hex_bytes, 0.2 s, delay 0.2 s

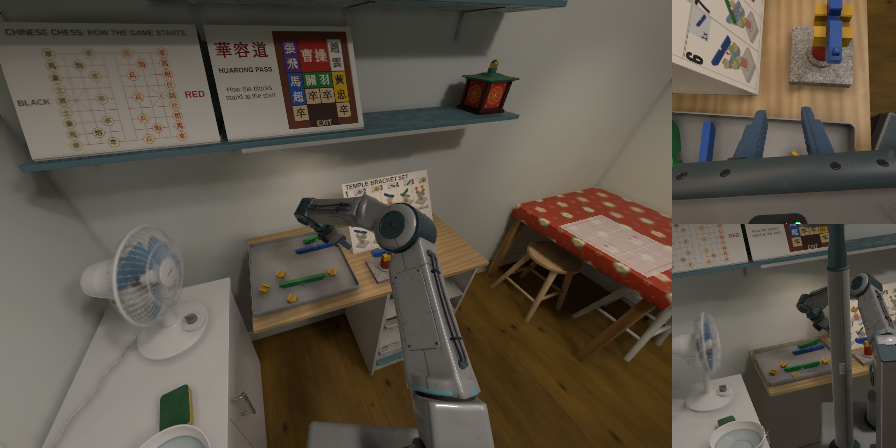R 34 605 686, 54 80 26, 45 -1 -90, 36. Base. Camera 746, 0 60 80, 100 0 0

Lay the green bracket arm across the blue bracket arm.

61E70576D8407C97A1AC7800800800
